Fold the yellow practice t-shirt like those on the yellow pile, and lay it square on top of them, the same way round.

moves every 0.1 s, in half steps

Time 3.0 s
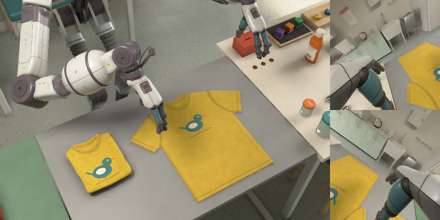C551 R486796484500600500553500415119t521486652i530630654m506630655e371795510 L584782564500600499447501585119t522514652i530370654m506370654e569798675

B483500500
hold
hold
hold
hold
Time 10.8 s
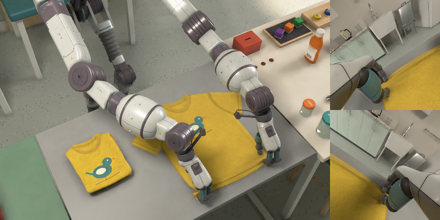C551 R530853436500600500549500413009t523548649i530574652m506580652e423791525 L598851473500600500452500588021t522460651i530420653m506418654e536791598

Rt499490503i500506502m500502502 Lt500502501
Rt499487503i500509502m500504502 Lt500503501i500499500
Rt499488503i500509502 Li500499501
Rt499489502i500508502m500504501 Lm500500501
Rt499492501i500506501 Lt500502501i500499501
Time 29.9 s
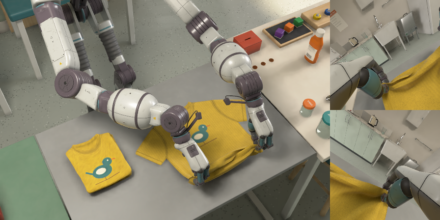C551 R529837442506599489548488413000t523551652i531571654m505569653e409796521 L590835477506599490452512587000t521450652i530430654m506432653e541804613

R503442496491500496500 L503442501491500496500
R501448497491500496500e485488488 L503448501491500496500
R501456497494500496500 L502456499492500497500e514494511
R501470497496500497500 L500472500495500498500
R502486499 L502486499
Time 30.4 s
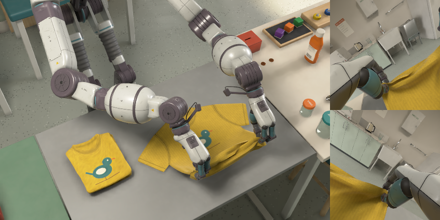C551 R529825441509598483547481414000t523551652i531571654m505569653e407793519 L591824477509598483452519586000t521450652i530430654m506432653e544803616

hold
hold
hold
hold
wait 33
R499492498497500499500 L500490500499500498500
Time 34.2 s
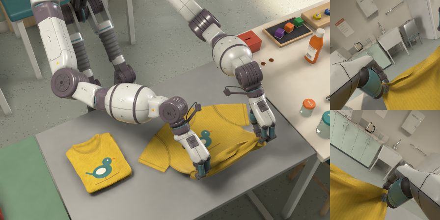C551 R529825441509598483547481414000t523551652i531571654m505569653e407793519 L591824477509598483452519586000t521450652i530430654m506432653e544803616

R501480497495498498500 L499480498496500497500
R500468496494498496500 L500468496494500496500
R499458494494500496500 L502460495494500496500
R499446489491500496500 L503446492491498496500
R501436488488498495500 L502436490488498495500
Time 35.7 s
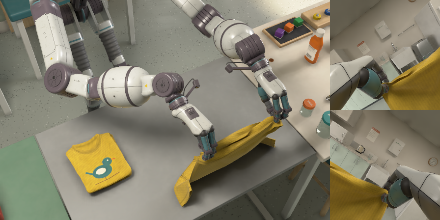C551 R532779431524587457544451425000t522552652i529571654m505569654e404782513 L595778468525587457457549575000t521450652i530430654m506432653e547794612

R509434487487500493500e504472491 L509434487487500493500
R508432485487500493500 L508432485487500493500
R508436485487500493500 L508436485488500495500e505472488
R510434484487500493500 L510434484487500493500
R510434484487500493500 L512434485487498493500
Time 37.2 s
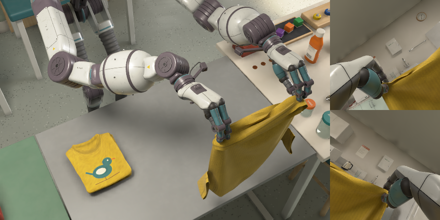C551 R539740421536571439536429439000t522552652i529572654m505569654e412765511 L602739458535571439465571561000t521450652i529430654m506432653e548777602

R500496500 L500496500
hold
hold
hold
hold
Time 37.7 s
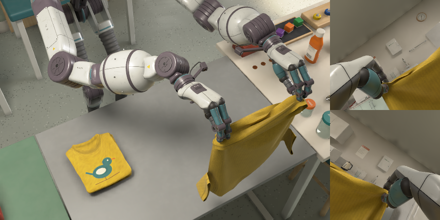C551 R539740421536571439536429439000t522552652i529572654m505569654e412765511 L602739458535571439465571561000t521450652i529430654m506432653e548777602

hold
hold
R498498501
hold
hold
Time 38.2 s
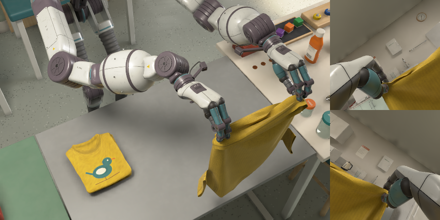C551 R539740421536571439536429439000t522552652i529572654m505569654e412765511 L602739458535571439465571561000t521450652i529430654m506432653e548777602

R500500500
hold
hold
hold
hold
hold
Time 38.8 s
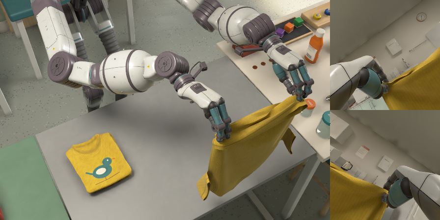C551 R539740421536571439536429439000t522552652i529572654m505569654e412765511 L602739458535571439465571561000t521450652i529430654m506432653e548777602

hold
hold
hold
hold
hold
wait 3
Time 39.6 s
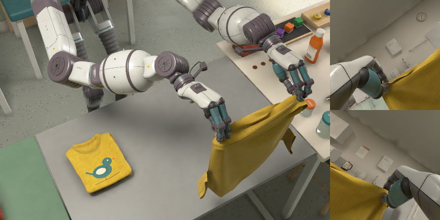C551 R539740421536571439536429439000t522552652i529572654m505569654e412765511 L602739458535571439465571561000t521450652i529430654m506432653e548777602

hold
hold
hold
R500500500
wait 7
R498508501 L500508500
R497518504 L499518503
R496530504 L496530506501500502500
R495538507501500502500 L496538509
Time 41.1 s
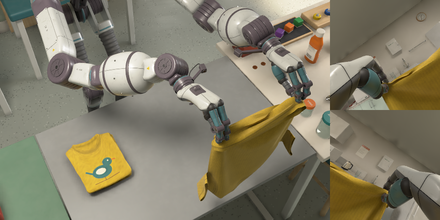C551 R538743422535571439536429439000t522552652i529572654m505569654e411768511 L601742458535571439465571561000t521449652i529430654m506432653e548779603

R492548511503500501500e484526499 L495550512503500501500
R491556513503500501500e479530499 L492556515503500501500
R488558517504500503500 L491558518504500503500
R488558520504500503500 L488556521504500503500
R485552523503500501500 L486554525e503540532
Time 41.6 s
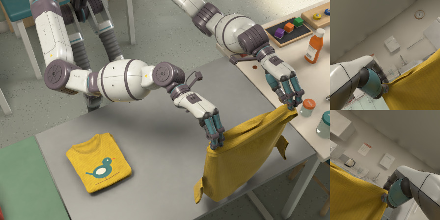C551 R536757425534573441537431437000t522552652i529572654m505569654e406776511 L599756462534573441463568563000t521449652i529430654m506432653e547790609

R482554527504500503500 L483554529503500501500e504540534
R480550532504500503500 L480552532504500503500e502540535
R478548536504500503500 L478550536505500502500e500540536
R475548539505500502500 L475548539505500502500e502542539
R473546540 L474546542504500503500e501542542
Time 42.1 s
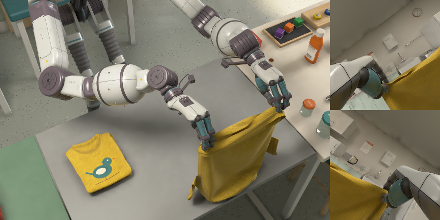C551 R530770434533575443538434435000t522552652i529572654m505569654e397787513 L594769471533575443463566565000t521450652i529430654m506432653e548801619

R472546543504500503500 L473544545504500503500
R472542543504500503500 L472542543504500503500
R473544545506502504500 L471544544505500502500
R473546545e466528508 L473546545505500502500
R472544543504500503500 L475544544504500503500
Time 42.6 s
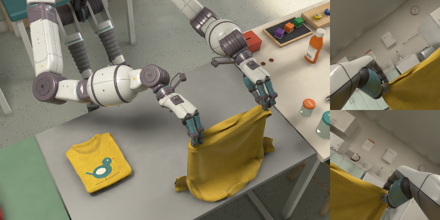C551 R523782446532577445538437433000t522552652i529572654m505569654e388796515 L586781483532577445461563567000t521450652i529430654m506432653e547811630

R472544543504500504500 L474544542504500504500
R474544542506500504500 L474544542506500504500
R476544541506500504500 L474544542506500504500
R476544541506500504500 L474544542506500504500
R474542542506500504500e469520509 L474542542506500504500
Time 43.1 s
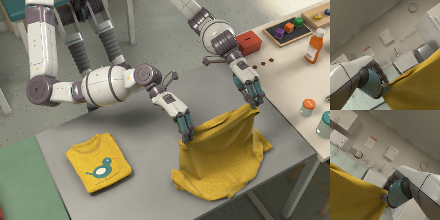C551 R516794457530580449540440430000t522552652i529572654m505569654e380804519 L579792494530580449459559569000t521450652i529430654m506432653e545820641

R471542541506500504500e469518509 L474542542506500504500
R471544541504500504500e470520511 L472542543506500504500
R474544542506500504500e473522513 L472542543506500504500
R474542542506500504500e473522513 L475542544506500504500
R475540544506500504500e474520515 L475542544506500504500e499514547
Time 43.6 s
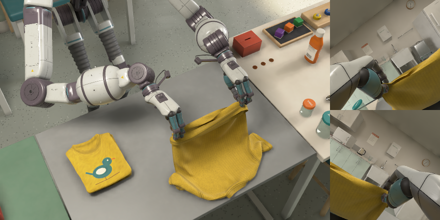C551 R509805468528583452542445428000t522552652i529572654m505569654e372809522 L572804506528584452458555572000t521450652i529430654m506432653e543826653

R473542545506500504500e474520515 L473542545506500504500
R472540543506500504500e474520515 L472540543506500504500
R472542543506500504500e474520515 L473542545506500504500
R472540543504500504500e474518515 L473540545506500504500
R473540545504500504500e475518517 L473538545505500502500
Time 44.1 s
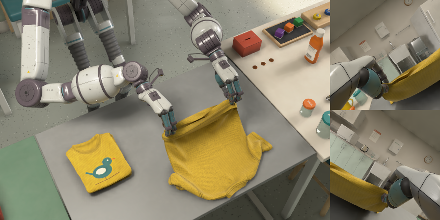C551 R501816480526586456543450425000t522552652i529571654m505569654e364815526 L565814517525586457456550575000t521450652i529430654m506432653e541830665

R473542545506500504500e475520517 L472540543505500502500
R473542545506502504500e473520518 L473542545506500504500
R472542543504502504500e473518518 L473542545506500504500
R473540545504500503500 L473540545505500502500
R471542546506500504500 L471542546505500502500
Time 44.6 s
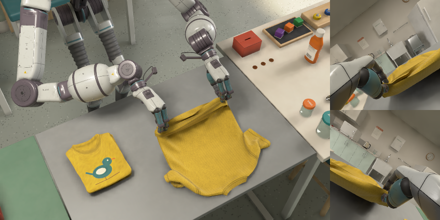C551 R494827492523589460544454423000t522552652i529571654m505569654e357820531 L557825529523589460456546577000t521450652i529430654m506432653e538834677

R471540544 L471540546504500504500
R471536546504500504500e472514516 L471536546504500504500
R472536547506500504500e474512515 L470534547506500504500
R471530548506500504500e475512517 L471532548
R469530549e474512520 L471528548505500502500
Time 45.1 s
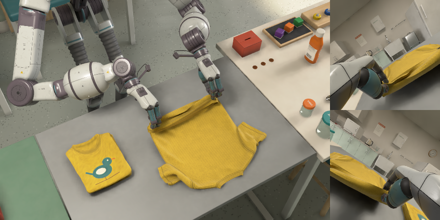C551 R486836504521591464546458421000t522551652i529571654m505569654e350824536 L550835541521591464454542578000t521450652i529430654m506432653e534837690

R469526549504500503500 L470526551506500504500
R469524549506500504500 L470524551506500504500
R471522546506500504500 L470522547506500504500
R475518544504500504500 L474518542
R477516539e483504511 L477514539505500502500
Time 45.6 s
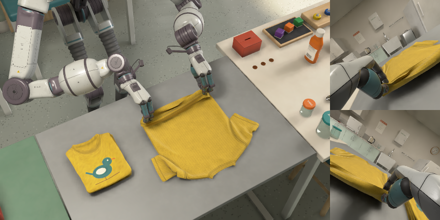C551 R478842517519593468547462420000t522551652i529571654m505569654e343827541 L542841554519593467453538580000t521450652i529430654m506432653e530837702

R477514534504500503500 L480512535
R480510528 L483510529504500503500
R486508525504500503500 L484510526
R490506521 L488506520503500501500
R492504515503500501500 L491506513503500501500
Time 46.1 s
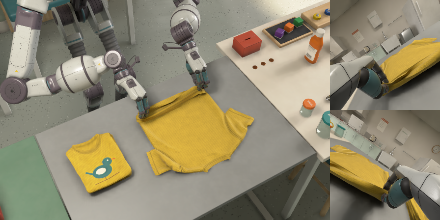C551 R474845524517594470547465419000t522551652i529571654m505569654e340828544 L537843562518594470453535581000t521450652i529430654m506432653e528836709

R495502507 L495502507
hold
R500500500
hold
hold
R499500503501500502500t503527488 L499498503503500501500t504473488
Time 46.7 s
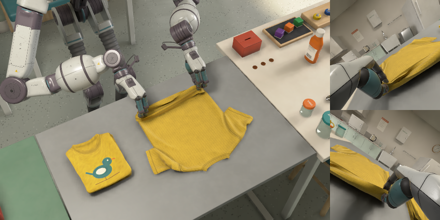C551 R473845525517594470547466419000t522551652i529571654m505569653e339829544 L536844563517594470453534581000t521450652i529430654m506432653e528836710

R497500504504500503500t502520492i501484494m501494497 L497498504504500503500t503480492i501515494m500505498
R496500504505500502500t500503498i501495498m501501499 L497500504504500503500t502496498i501504498m500499500
R496498504505500502500t499494501i501499500m501502501 L498500505505500502500t500505501i501499500m500497501
R496498506504500504500t499489501i500504500m501506501 L496500506505500502500t500510501i500494500m500493501e513492495
R498498505504500504500t499492501i500503500m500504501 L496498506504500504500t500508502i500496501m499495501
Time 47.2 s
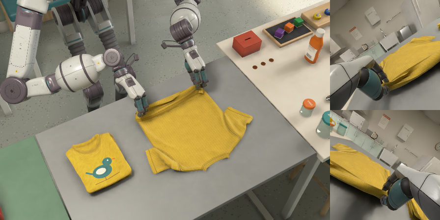C551 R472845527515595474548470418010t522543653i530573654m506573654e340829544 L535844564515595474452530583010t521457653i530426654m506426654e529835709

R498500505505500502500t499491501i499505500m500506500 L498500505504500504500t500508501i500494501m500495501
R497500504505500502500t500498500i500502500m500502500 L498500505505500502500t500503500i500498500m500498500
R496500504504500503500t500497500i500504500m500504500e504494494 L496500504505500502500t500504500i500496500m500495500
R496500506504500503500t501500500i500502500m500501500 L496498504505500502500t501500500i500499500m500499500
R496500506506500504500t500496500i500505500m500504500 L498498505504500504500t500503500i500497500m500497500
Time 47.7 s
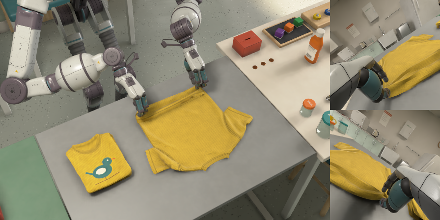C551 R471845528513597478549475416020t521538653i530578654m506578654e340828543 L534843566513597479452525584020t522462653i530422655m506422654e531834708

R498500505506500504500t500498500i500502500m500502500 L497500504504500504500t500501500i500499500m500499500
R497498504504500503500t500495500i500504500m500505500 L497500504505500502500t500505500i500495500m500495500
R496500506504500503500t500498500i500501500m500502500 L496500504505500502500t500501500i500499500m500499500
R496500504505500502500t500496500i500504500m500504500 L496498506504500503500t500504500i500496500m500496500
R498500505506500504500t500499500i500502500m500501500 L498500505504500503500t500501500i500499500m500499500
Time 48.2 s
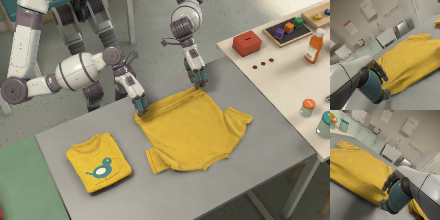C551 R470845530511598482549480415030t521533653i530583654m506583654e341828543 L534843567510598482451521585029t521466653i530417655m506417654e532834707

R497500504t500496500i500505500m500504500 L498500505506500504500t500505500i500496500m500496500
R497500504504500503500t500493500i500507500m500507500 L497500504t500507500i500493500m500493500
Rt500490500i500509500m500510500 L498498501503500501500t500510500i500490500m500490500
Ri500507500 L498500501t500508500i500492500m500492500
R500498500
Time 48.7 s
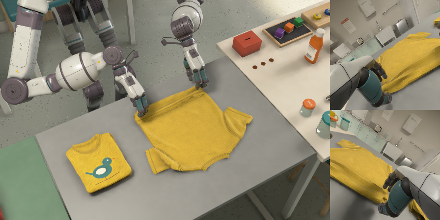C551 R470845531509598485550482415050t521523653i530593654m506594654e342828542 L533843568509598485451518585050t521477653i530407655m506407654e533833706

hold
Rt501504500i500499500m500498500 Lt500496500i500502500m500502500
R503498496503502501500t501502500i500499500m500499500 L503498496503500501500t500497500i500501500m500501500
R505494493504502503500t501508499i500496499m500498499 L504494491504500503500t501491499i499505499m500502499
R509492487506500504500t500501500i500499500m500499500 L508492485506500504500t500499500i500502500m500501500
